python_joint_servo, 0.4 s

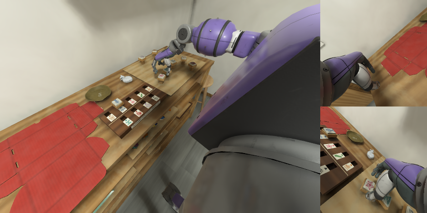R joints 43 87 -15 89 100 -52 -22, 495 -487 885, 0 0 -100, 95 30 0, 54, tips 15 12 124, 24 81 125, 7 82 125, -10 41 66. L joints 69 56 -9 101 61 -88 6, 550 369 953, 0 0 -100, -99 17 0, 17, tips 15 -24 124, 16 -69 126, 7 -43 74, -10 -40 66. Torso joints 354. Base. Head -51 50. Camera 156 -59 1229, 41 -50 -77, -77 -63 0
right.servo_j([0.755, 1.512, -0.255, 1.558, 1.742, -0.906, -0.387])
right.gripper.move(0.054)
right.move_thumb(0.015, 0.012, 0.124)
right.move_index(0.024, 0.081, 0.125)
right.move_middle(0.007, 0.082, 0.125)
right.move_ring(-0.010, 0.041, 0.066)
left.servo_j([1.204, 0.977, -0.153, 1.763, 1.063, -1.540, 0.106])
left.gripper.move(0.017)
left.move_thumb(0.015, -0.024, 0.124)
left.move_index(0.016, -0.069, 0.126)
left.move_middle(0.007, -0.043, 0.074)
left.move_ring(-0.010, -0.040, 0.066)
torso.move(0.354)
base.move(0.000, 0.000, 0.000)
head.move(-0.884, 0.874)

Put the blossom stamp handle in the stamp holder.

right.servo_j([0.729, 1.482, -0.272, 1.545, 1.724, -0.865, -0.405])
right.gripper.move(0.055)
right.move_middle(0.007, 0.083, 0.125)
left.move_thumb(0.015, -0.025, 0.124)
left.move_index(0.016, -0.068, 0.125)
left.move_ring(-0.010, -0.041, 0.066)
head.move(-0.883, 0.874)
